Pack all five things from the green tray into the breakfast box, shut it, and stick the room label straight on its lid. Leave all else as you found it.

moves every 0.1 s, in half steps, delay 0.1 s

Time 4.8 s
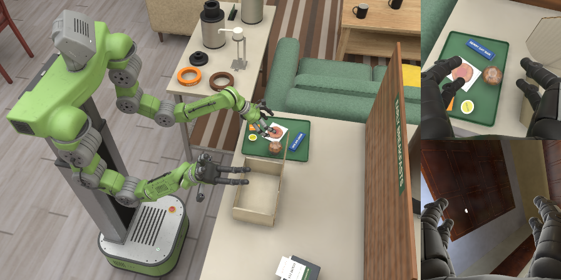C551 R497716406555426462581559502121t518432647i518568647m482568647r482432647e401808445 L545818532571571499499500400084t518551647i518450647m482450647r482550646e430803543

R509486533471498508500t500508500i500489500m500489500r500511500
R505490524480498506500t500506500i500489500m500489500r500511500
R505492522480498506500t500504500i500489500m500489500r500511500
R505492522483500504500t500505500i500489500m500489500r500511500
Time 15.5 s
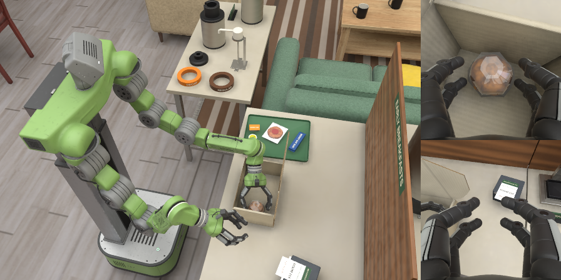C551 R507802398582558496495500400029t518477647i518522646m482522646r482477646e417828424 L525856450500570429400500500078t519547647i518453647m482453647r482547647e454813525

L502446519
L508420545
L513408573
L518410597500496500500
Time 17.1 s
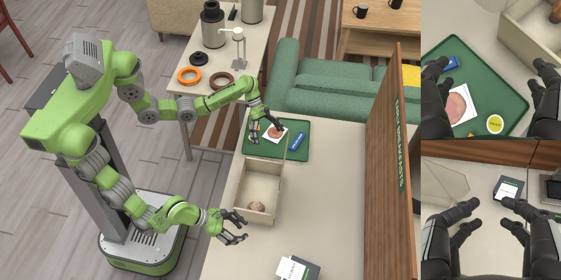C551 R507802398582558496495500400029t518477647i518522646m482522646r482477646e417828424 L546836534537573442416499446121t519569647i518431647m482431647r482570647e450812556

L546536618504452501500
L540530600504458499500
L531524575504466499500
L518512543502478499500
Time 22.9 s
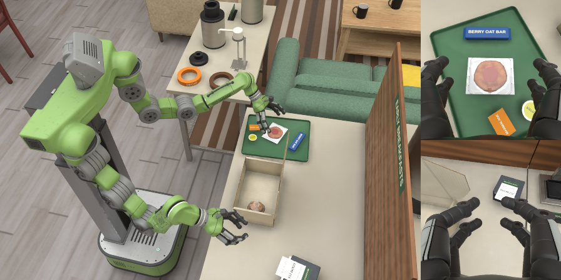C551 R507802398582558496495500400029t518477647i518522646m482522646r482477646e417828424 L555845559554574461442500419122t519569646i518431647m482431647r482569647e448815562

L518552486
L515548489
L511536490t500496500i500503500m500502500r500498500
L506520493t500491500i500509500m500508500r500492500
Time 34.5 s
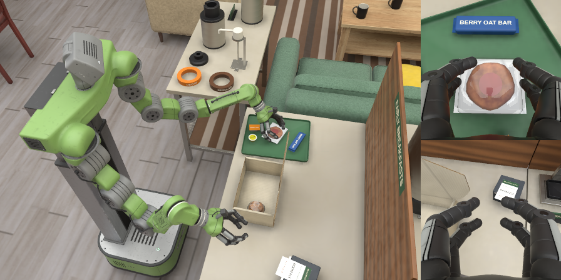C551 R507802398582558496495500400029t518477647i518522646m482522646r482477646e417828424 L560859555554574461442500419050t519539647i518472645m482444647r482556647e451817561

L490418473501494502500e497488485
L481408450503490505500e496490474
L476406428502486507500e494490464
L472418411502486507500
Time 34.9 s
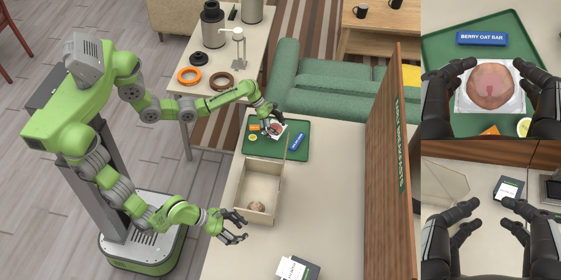C551 R507802398582558496495500400029t518477647i518522646m482522646r482477646e417828424 L558845550555576464445500417050t519539647i518472645m482444647r482555647e450816558

L468440394502486507500
L466462383502484507500
L466478377502484507500
L464484376502486507500
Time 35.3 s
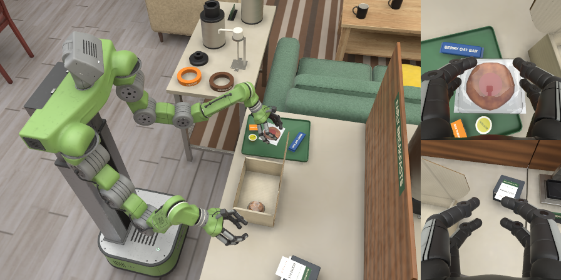C551 R507802398582558496495500400029t518477647i518522646m482522646r482477646e417828425 L552833530555579472454500411050t519539647i518472645m482444647r482555647e447814548

L464484376502486507500
L463484378502486507500
L465484379502486507500
L465486381502486507500
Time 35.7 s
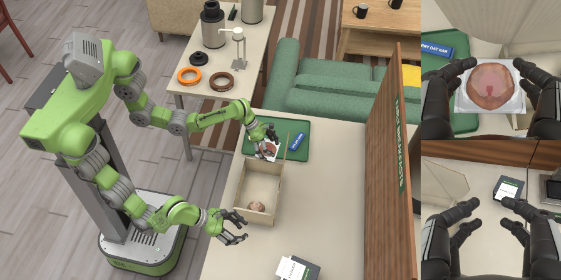C551 R507802398582558496495500400029t518477647i518522646m482522646r482477646e417828425 L545830505554582479464500407050t519539647i518472645m482444647r482555647e444813536

L467490387501488506500
L473502399501488506500
Re500500500 L484536430e503504464
L495568462e496524483
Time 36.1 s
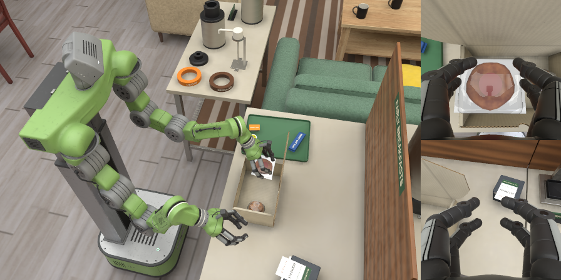C551 R507802398582558496495500400029t518477647i518522646m482522646r482477646e417828425 L538830480551585486474500403050t519539647i518472645m482444647r482556647e444808522

Re502498499 L503592486500500500500e492538498
L507594498
L508588502
L506578501
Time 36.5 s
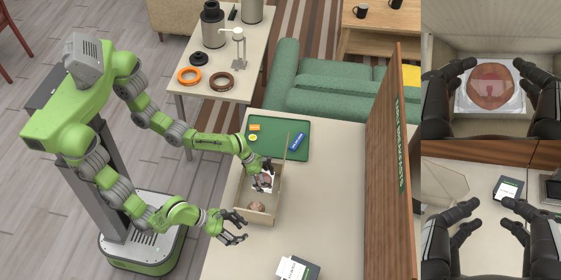C551 R507802398582558496495500400029t518477647i518522646m482522646r482477646e417828425 L539845476551585487475500403050t519539647i518472645m482444647r482556647e443814522

L504558501
L502540500i500499500m500514501r500486501
L501522502t500507501i500491502m500508501r500492501
L500510502t500519501i500474503m500498501r500503501
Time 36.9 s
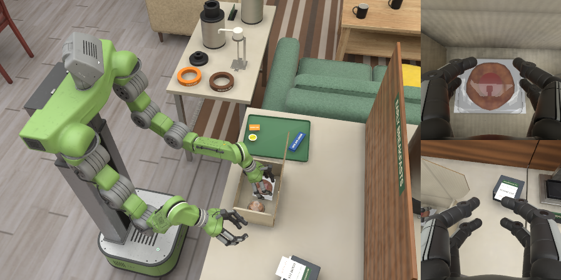C551 R507802398582558496495500400029t518477647i518522646m482522646r482477646e417828425 L540858476551585487475500403050t519539647i518472645m482444647r482556647e442818522

Lt500526500i500464502m500490500r500510500
Li500464499m500489499r500511499
Lt500511499i500475497
Li500492498m500497499
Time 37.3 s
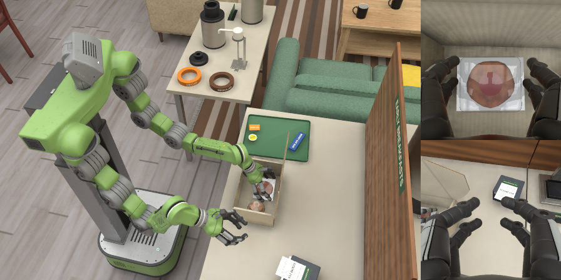C551 R507802398582558496495500400029t518477647i518522646m482522646r482477646e417828425 L540860476551585487474500403106t519563647i518441648m482437647r482563647e442818523

Lr500501500
Li500502500
L497498503
L499498506i500501500
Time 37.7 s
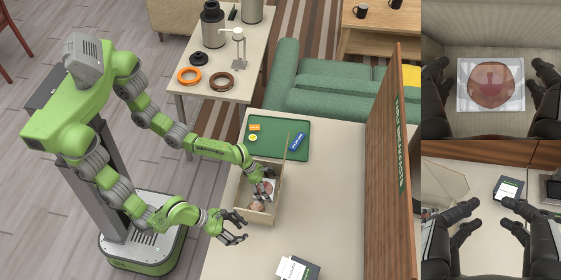C551 R507802398582558496495500400029t518477647i518522646m482522646r482477646e417828425 L540860476551585487474500403118t519567647i518433646m482434646r482567647e442818523

hold
hold
hold
L494474501
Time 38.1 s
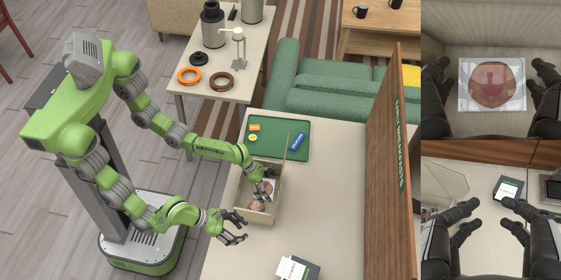C551 R507802398582558496495500400029t518477647i518522646m482522646r482477646e417828425 L540860477551585487474500403117t519567647i518433646m482434646r482567647e442818523

L488444499499502498500
L487408495496506493500
L487388495495510488500
L490376498493512486500
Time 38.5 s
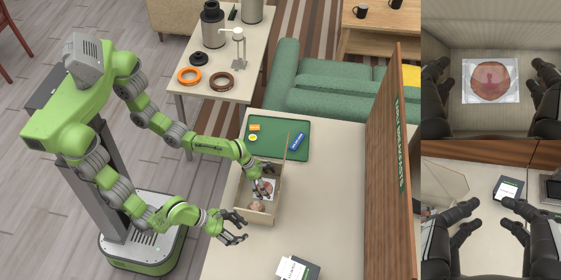C551 R507802398582558496495500400029t518477647i518522646m482522646r482477646e417828425 L539850476553584485473500404117t519567647i518433646m482434646r482567647e440817523

L495384511493512486500t500502500i500497500m500497500r500503500
L508414543493512486500t500507500i500493500m500493500r500507500
L521452575495512488500t500506500
L535490603494510490500
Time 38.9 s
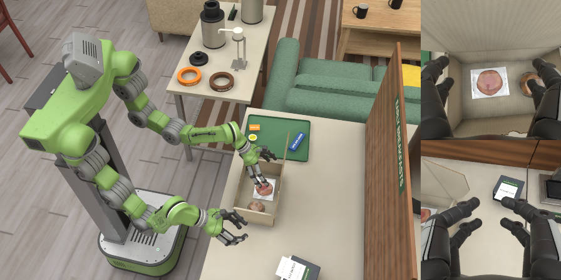C551 R507802398582558496495500400029t518477647i518522646m482522646r482477646e417828425 L538827478559577476465498406123t519570647i518430646m482430646r482570647e440813526

L542516619496508491500
L542528625496506491500
Re502498500 L543530623496506491500e508524551
L548530618496506491500e515518549
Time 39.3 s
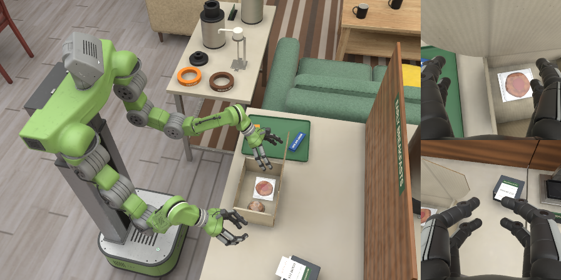C551 R507802398582558496495500400029t518477647i518522646m482522646r482477646e417828425 L547829501562572470458498409126t519573647i518426646m482427646r482574647e440817537

L555534616496508489500e523510551
Re502500499 L564534610495510486500e532504549
L574536604494510484500
L580536597492512484500
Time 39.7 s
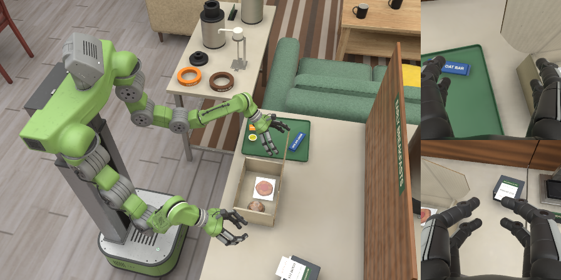C551 R507802398582558496495500400029t518477647i518522646m482522646r482477646e417828424 L558835524565566463453498412126t519573647i518426646m482427646r482574647e444819547

L581536589492512484500
L571528572495510485500
L553522554497508487500
L526512527
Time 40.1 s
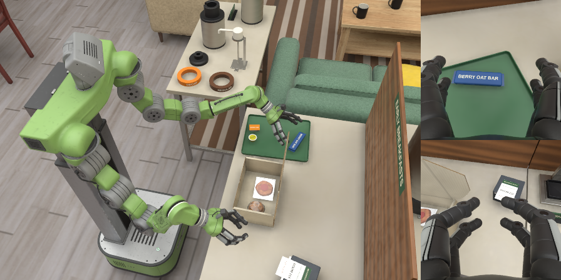C551 R507802398582558496495500400029t518477647i518522646m482522646r482477646e417828424 L575842542568557454445499416126t519573647i518426646m482427646r482574647e456815557

hold
L499498498
hold
hold
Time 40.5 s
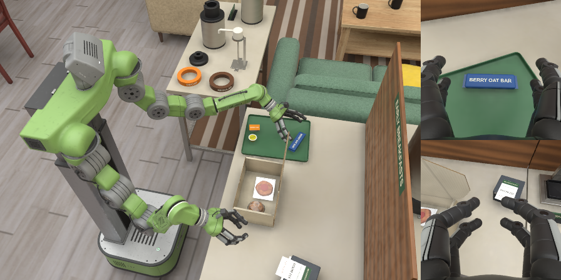C551 R507802398582558496495500400029t518477647i518522646m482522646r482477646e417828424 L579844546569555453444500417126t519573647i518426646m482427646r482574647e459812560

hold
hold
L497498497
L497498495
hold
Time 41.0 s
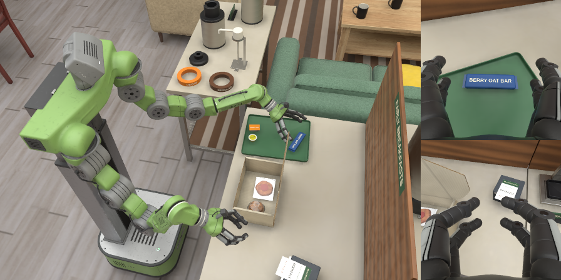C551 R507802398582558496495500400029t518477647i518522646m482522646r482477646e417828424 L579844545569555453444500417126t519573647i518426646m482427646r482574647e459812560

hold
hold
L505520495
L513540491
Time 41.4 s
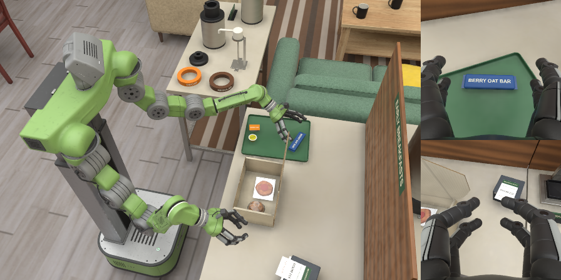C551 R507802398582558496495500400029t518477647i518522646m482522646r482477646e417828424 L579844545569555453444500417126t519573647i518426646m482427646r482574647e459813559

L517554488
L518552486
L515548487
L510536492t500497500i500504500m500504500r500497500
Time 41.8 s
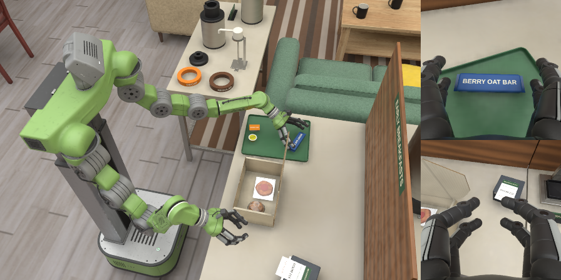C551 R507802398582558496495500400029t518477647i518522646m482522646r482477646e417828424 L583855542569555453444500417126t519573647i518426646m482427646r482574647e463811559

L505520495500500500500t500492500i500509500m500509500r500492500
L500508498t500488500i500512500m500513500r500488500
Lt500490500i500512500m500512500r500489500
Lt500492500i500505500m500500501r500502500
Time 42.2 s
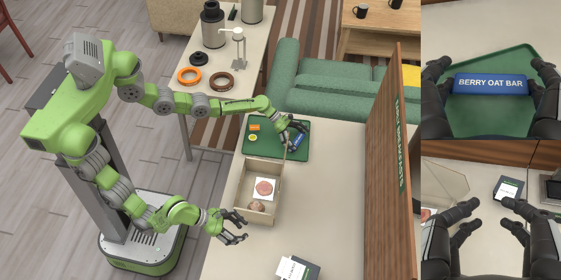C551 R507802398582558496495500400029t518477647i518522646m482522646r482477646e417828424 L584860541569555452443500418110t519563647i518437647m482434646r482567646e466809559

L496498499t500495500i500505500m500499501r500502501
Lt500504501i500503501m500508502r500493502
Lt500502501i500510501m500515502r500485502
Lt500497501i500514501m500521501r500479502
